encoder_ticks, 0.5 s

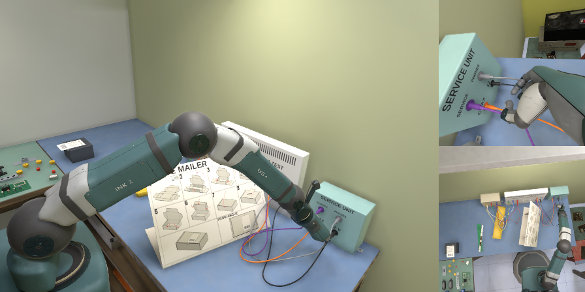R joints 20 55 78 9 96, 766 -219 94, 70 38 -60, 1 -85 -53, 7, tips 18 31 106, 18 63 108, 6 43 74. Torso joints 623. Base. Camera 25 -532 720, 61 67 -43, 75 -66 5
2272,2677,2940,2153,3144,7,18,31,106,18,63,108,6,43,74,623,0,0,2048

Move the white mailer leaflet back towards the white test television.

2269,2701,2918,2151,3205,7,18,31,107,17,63,108,6,43,74,623,0,0,2048
